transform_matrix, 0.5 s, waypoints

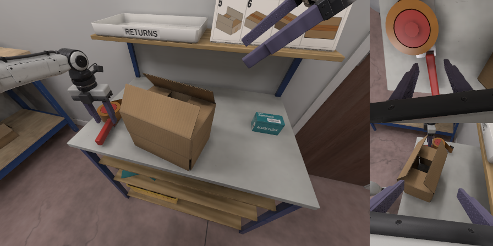R 514 -128 1181, 14 66 -74, 98 -21 0, 128. L 576 371 860, -1 0 -100, 2 -100 0, 60. Base. Head 3 46. Camera 150 4 1296, 70 4 -72, 5 -100 0
right matrix: 0.154 0.978 0.139 0.514 0.725 -0.207 0.657 -0.128 0.671 -0.001 -0.741 1.181; gripper: 0.128
left matrix: 1.000 0.022 -0.005 0.576 0.022 -1.000 0.000 0.371 -0.005 -0.001 -1.000 0.860; gripper: 0.060
base: 0.000 0.000 0.000
head: 0.051 0.798

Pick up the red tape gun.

right matrix: 0.153 0.978 0.139 0.515 0.725 -0.206 0.657 -0.128 0.672 0.000 -0.741 1.180
left matrix: 1.000 0.022 -0.005 0.575 0.022 -1.000 0.000 0.372 -0.005 -0.001 -1.000 0.816; gripper: 0.056
